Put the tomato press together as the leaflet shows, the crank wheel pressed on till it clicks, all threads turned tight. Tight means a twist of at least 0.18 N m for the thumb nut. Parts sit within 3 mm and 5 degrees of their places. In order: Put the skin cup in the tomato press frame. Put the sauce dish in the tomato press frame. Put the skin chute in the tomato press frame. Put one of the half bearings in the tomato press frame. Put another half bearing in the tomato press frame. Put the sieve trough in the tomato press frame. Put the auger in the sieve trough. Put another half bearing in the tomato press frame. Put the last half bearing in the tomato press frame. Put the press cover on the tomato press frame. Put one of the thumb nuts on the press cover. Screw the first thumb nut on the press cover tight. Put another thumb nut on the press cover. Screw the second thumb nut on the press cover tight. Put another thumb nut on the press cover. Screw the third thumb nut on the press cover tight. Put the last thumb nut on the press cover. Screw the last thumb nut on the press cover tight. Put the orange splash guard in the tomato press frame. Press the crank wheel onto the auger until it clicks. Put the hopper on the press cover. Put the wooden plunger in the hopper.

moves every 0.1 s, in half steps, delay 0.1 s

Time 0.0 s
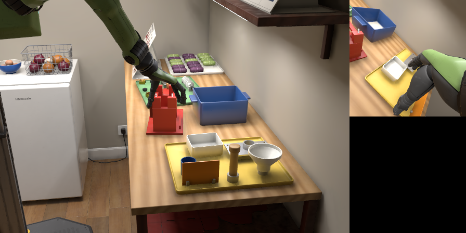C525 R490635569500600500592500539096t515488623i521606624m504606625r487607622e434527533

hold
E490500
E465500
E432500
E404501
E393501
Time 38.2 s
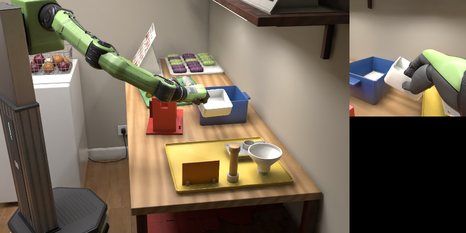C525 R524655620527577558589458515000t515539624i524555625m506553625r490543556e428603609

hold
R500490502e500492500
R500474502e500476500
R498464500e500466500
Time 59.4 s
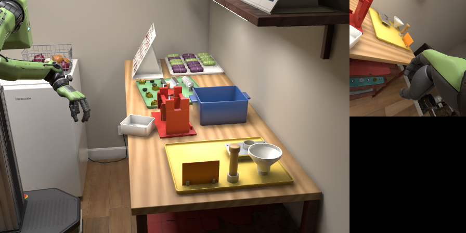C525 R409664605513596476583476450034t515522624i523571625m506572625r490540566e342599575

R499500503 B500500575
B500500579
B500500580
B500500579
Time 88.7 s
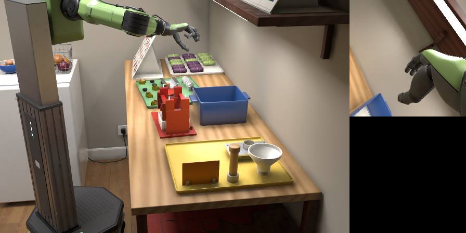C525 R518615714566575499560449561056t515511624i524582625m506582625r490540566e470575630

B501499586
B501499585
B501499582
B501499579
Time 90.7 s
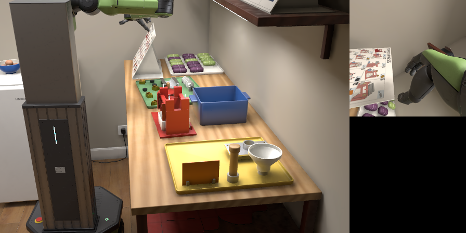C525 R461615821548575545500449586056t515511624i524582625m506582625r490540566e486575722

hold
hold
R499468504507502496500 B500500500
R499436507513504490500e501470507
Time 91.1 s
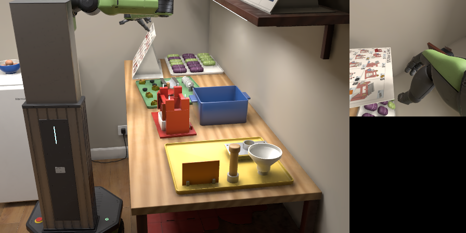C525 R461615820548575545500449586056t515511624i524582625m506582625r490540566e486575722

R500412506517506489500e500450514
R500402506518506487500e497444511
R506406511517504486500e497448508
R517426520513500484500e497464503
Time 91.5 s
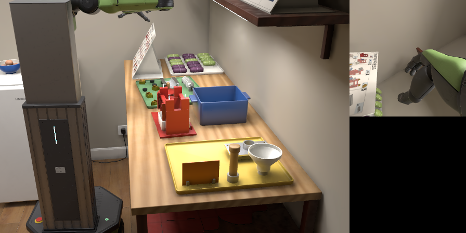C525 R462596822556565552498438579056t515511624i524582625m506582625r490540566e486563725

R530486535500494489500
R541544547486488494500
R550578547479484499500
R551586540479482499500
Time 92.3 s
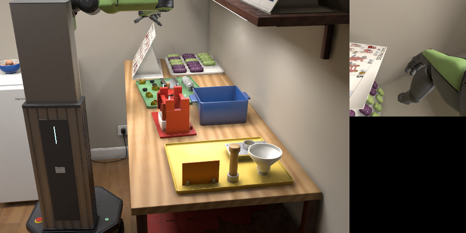C525 R480615835551571549480455587056t515511624i524582625m506582625r490540566e486569724

R557588491482482501500
R557586480483484503500
R555584470483484503500
R555580462483484503500
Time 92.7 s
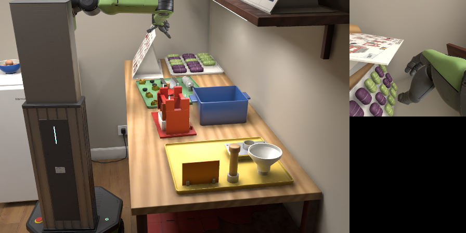C525 R492634832544577546470465589056t515511624i524582625m506582625r490540566e486575722

R554578455484484504500
R552574448484484504500
R551570441486484503500
R549564434487486504500
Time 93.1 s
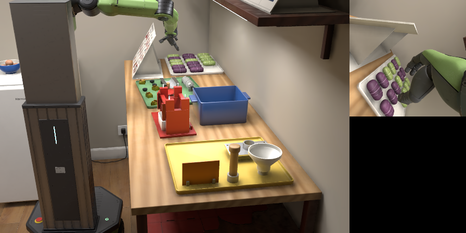C525 R503651822537583541459474588056t515511624i524582625m506582625r490540566e486579719

R548558426487486504500
R545552421487486504500
R541548417489486506500
R538542411489488506500
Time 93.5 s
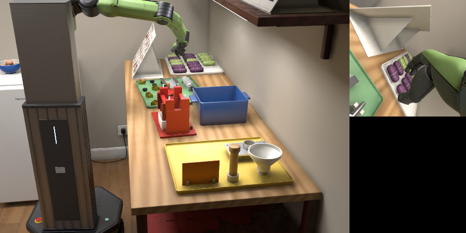C525 R513663806530588538451480585056t515511624i524582625m506582625r490540566e486583715

R537538407489488506500
R534530404489486506500
R531526401492488506500
R530518400492488506500
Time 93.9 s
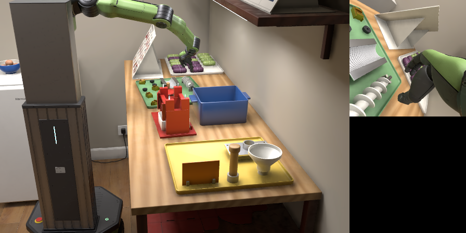C525 R520671786522592533444484581056t515511624i524582625m506582625r490540566e485586711

R525512398492488506500
R521506397492488506500
R518500397492490506500
R514496395493490507500
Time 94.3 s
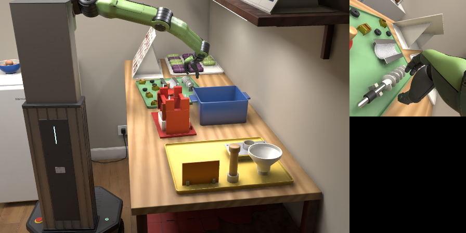C525 R525673764516594530437486577056t515511624i524582625m506582625r490540566e484588707

R511490395493490507500
R508484395493490507500
R506488401493492504500
R501498411493496501500
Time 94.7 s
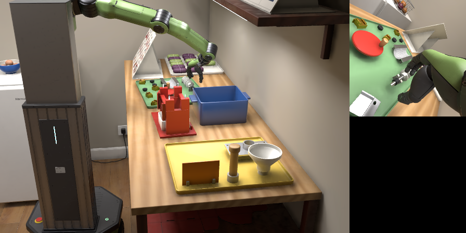C525 R528671742509596527433486573056t515511624i524582625m506582625r490540566e483590702

R497526443494502494500
R496550479497506489500
R496540499499504490500
R499516501499502496500
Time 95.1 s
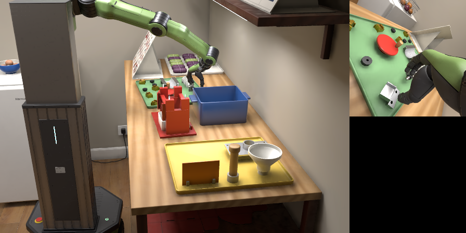C525 R527678732514596524433491574056t515511624i524582625m506582625r490540566e482592698

hold
hold
R503512494499504496500
R506528486500508492500
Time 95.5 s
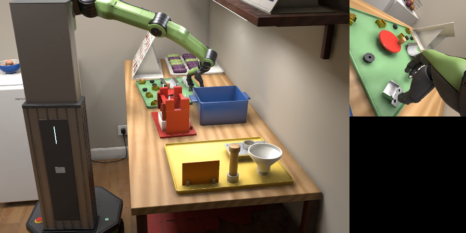C525 R527678731515596523434492574056t515511624i524582625m506582625r490540566e482592698

R503540486500512489500
R501544490499510487500
R500536497499508487500
R499528499500506492500
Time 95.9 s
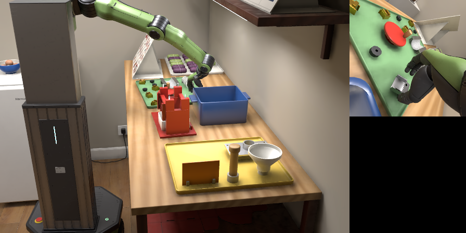C525 R529688729525594521439499579056t515511624i524582625m506582625r490540566e480596694

R499514501
hold
hold
R500500500
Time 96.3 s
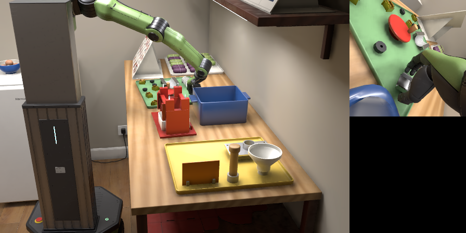C525 R529689729527594521440500580055t515512624i524581625m506582625r490540566e480596694

Rt500505500i500496500m500496500
Rt500506500i500495500m500495500
Ri500495500
Rt500505500i500495500m500495500
Rt500504500i500496500m500495500
Rt500504500i500496500
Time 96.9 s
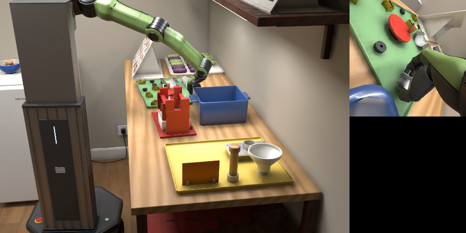C525 R529689729527594521440500580043t515517624i524575625m506576625r490540566e479596694

Rt500504500i500496500m500495500
Rt500504500i500496500m500495500
Rt500501500i499500500m500500501
Rt501509498i499498499m500498499r500500499
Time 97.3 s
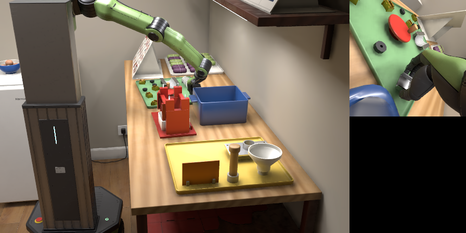C525 R528689729527594521440500580038t515519625i524572625m506572626r490540566e479596694

Rt502517496i499494499m500494498r500500497
Rt502522494i499490498m499490496
R500496500t501520495i499489498r500500497
R500484500499498504500t501520495i499488497m499488496r500500497
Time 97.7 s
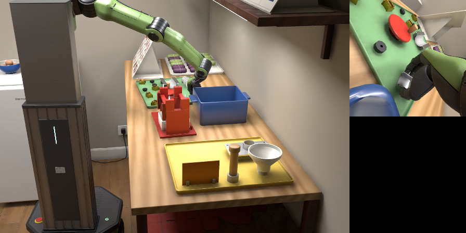C525 R529689729527594521440500580035t515523624i523572625m506572625r490540563e480596694

R503466500500494508500i499488498
R504444501503490514500r500500497
R506428503503488517500
R507416507504490518500m500489497r500501497
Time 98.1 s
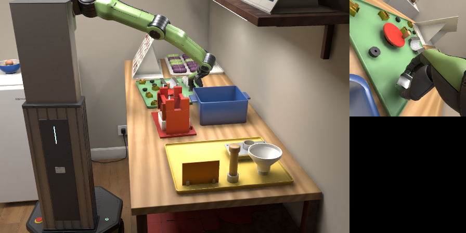C525 R529679729517596523436493576035t515522624i524572625m506572625r490540559e481593697

R510418521506494517500
R517462548507506504500
R524514575510520490500t500521495r500501499
R530540589510528482500
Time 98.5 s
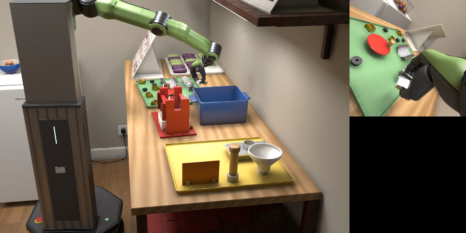C525 R534672741517595528441487580035t515522624i524572625m506572625r490541557e483592702

R530542589508532480500
R527536589510532482500r500501499
R524530589510532482500
R524520589508534483500
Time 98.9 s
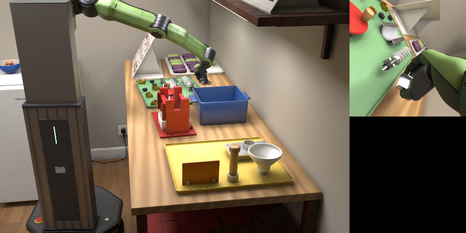C525 R539678757532590528456488589035t514522624i524571625m506572625r490542556e482596704

R523514588510534484500
R517506585511534486500
R514500582510534487500
R511492579508534489500
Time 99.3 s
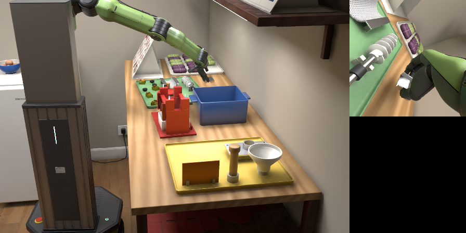C525 R544680775547585524478485596035t514522624i524571625m506572625r490543556e481599706

R509486576510534490500
R506480574508536492500
R503474568510536493500
R499468564508534494500
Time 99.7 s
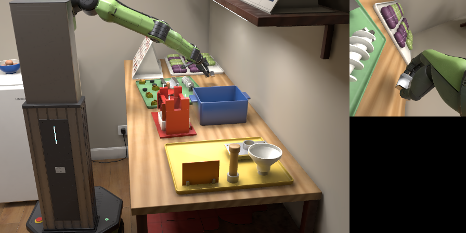C525 R546676790557580516502479598035t514522624i524571625m506571625r490543556e480603710

R494462559510534496500
R492458554510536496500
R489454548508536497500
R483450542510534499500
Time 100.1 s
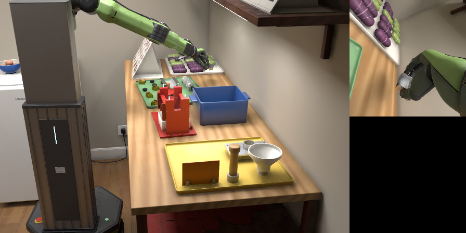C525 R544667800562578505527473592035t514522624i524571625m506571625r490543556e479605715

R480446537508534500500
R476442530508536500500
R472438525510536501500
R467436518508536503500
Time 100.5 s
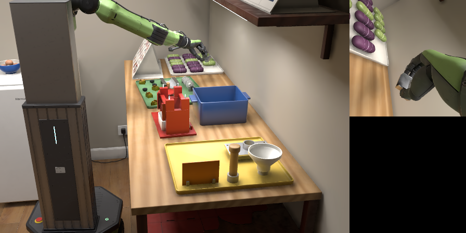C525 R539656807561579495549467581035t514522624i524571625m506571625r490543556e478607720

R463436514507536504500
R459436507507534504500t503521495
R455434500508534506500
R452432494507536507500
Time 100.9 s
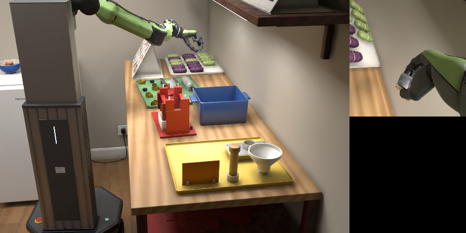C525 R529641808554582484571465561035t515521624i524571625m506571625r490543556e476609726

R446432489506536508500
R443432483507534510500
R441434477507534510500
R439436473506532511500
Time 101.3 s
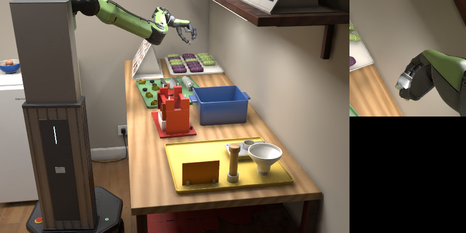C525 R518629805545587477585467542035t515521624i524571625m506571625r490543556e475609732

R443444472503528511500
R465466482501518507500t500521495
R487488490
hold
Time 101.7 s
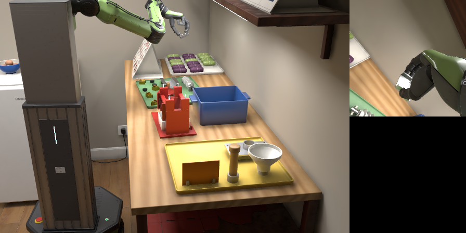C525 R510621802537589474591471529035t515521624i524571625m506571625r490543556e474609736

hold
hold
hold
B498500500
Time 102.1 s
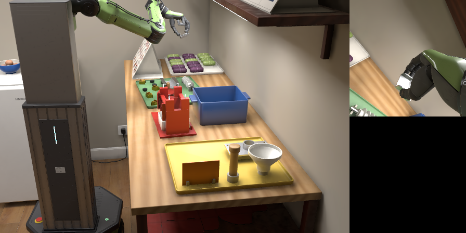C525 R510622801537589473591471529035t514521624i524571625m506571625r490543556e474608736

B493500499
B485500498
B477500497
B468500496
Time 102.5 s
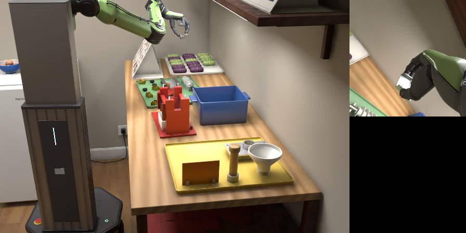C525 R511622794537589473591471529035t514521624i524571625m506571625r490543556e474608731

B461500495
B454500494
B449500494
R499498499 B443501493
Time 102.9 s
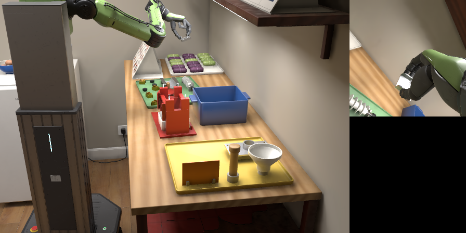C525 R512622772536589473592471528035t514521624i524571625m506571625r490543556e475608710

B437501493
B433501494
B430500495
B429501493
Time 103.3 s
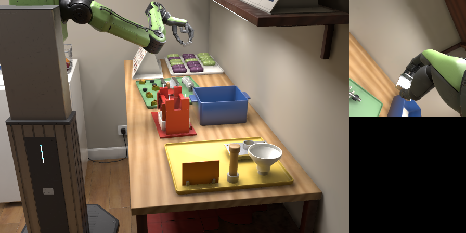C525 R514622740536589472592471526035t514521624i524571625m506571625r490543556e475608681

B427501492
B426501493
B427500495
B429500493
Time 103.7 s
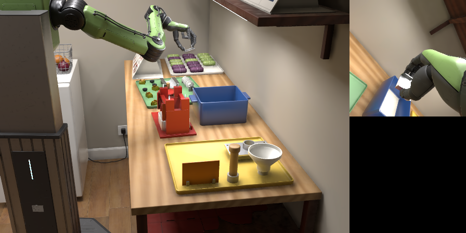C525 R515622710535589472593471524035t514521624i524571625m506571625r490543556e475608647

B431501492
B433501492
B437500495
B443500496
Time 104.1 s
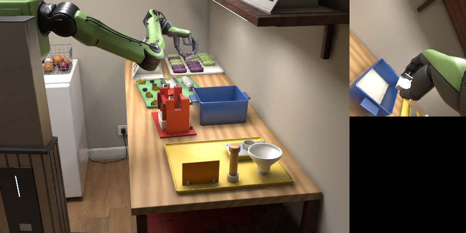C525 R515622678534589471593471522035t514521624i524571625m506571625r490543556e474608616

B449500494
B455500494
B461500496
B469500497
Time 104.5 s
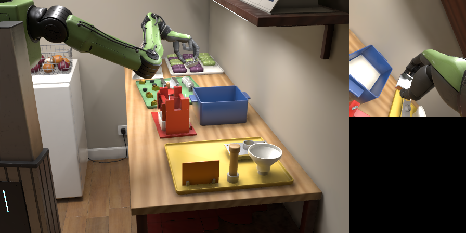C525 R514622655534589470593471521035t514521624i524571625m506571625r490543556e472608595

B477500497
B485500498
B493500500
B498500508
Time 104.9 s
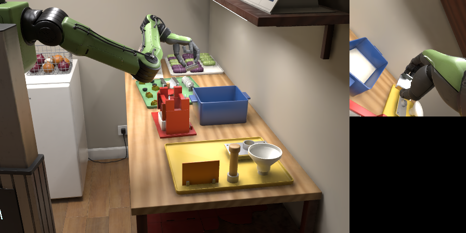C525 R514621649534589470594471521035t514521624i524571625m506571625r490543556e472608587

B501500525
R497498503 B500500544
B500500557
R494498503 B500500560
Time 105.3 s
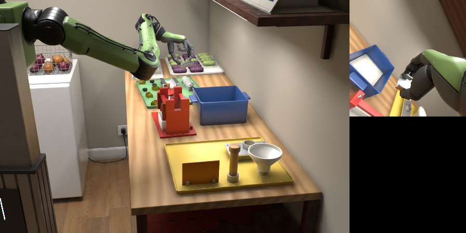C525 R501622669537589475590471533035t514521624i524571625m506571625r490543556e468609600

R497498500500500500500 B500500554
B500500539
B500500520
R502498496
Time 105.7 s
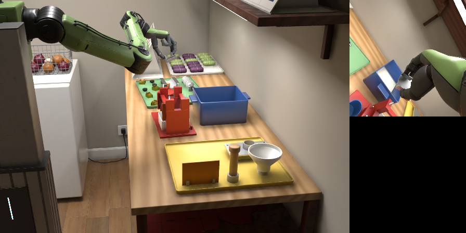C525 R490622683540589479587472541035t514521624i524571625m506571625r490543556e463609614

R502498496
hold
Rt502521495m499489496
hold
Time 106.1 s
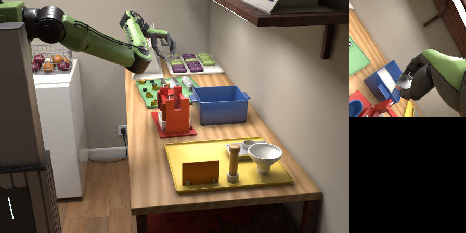C525 R490621683540589478587471541035t514521624i524571625m506571625r490543556e463608613

hold
hold
R507530499498506507500
R513564500495514514500
